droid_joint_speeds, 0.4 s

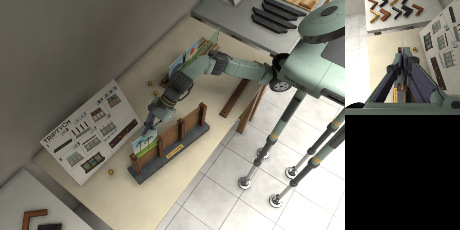R joints -34 109 -64 61 -101 79 20, 508 691 320, 16 69 -71, 97 -23 0, 2. Torso joints 607. Base. Camera 89 1081 1360, 31 -42 -85, -80 -59 0

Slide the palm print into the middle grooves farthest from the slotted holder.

[0.17, -0.24, -0.13, 0.41, -0.12, -0.17, 0.22, 1.00, 0.000, 0.000, 0.000, 0.000]
